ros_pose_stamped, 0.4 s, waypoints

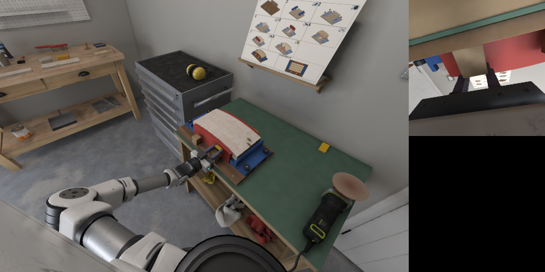R 731 159 76, 88 -47 2, 47 89 0, 33. Base. Head 22 45. Camera 244 30 662, 66 27 -71, 37 -93 0
pose: {position: {x: 0.7313, y: 0.1589, z: 0.0757}, orientation: {x: 0.169, y: 0.678, z: -0.170, w: 0.694}}
gripper: {position: 0.0330}
base: {forward: 0.0000, left: 0.0000, turn_left: 0.000}
head: {pan: 0.384, tilt: 0.784}

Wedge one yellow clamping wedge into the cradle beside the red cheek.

pose: {position: {x: 0.7331, y: 0.1573, z: 0.0616}, orientation: {x: 0.171, y: 0.688, z: -0.166, w: 0.686}}
gripper: {position: 0.0003}
base: {forward: 0.0004, left: 0.0000, turn_left: 0.000}
head: {pan: 0.382, tilt: 0.784}
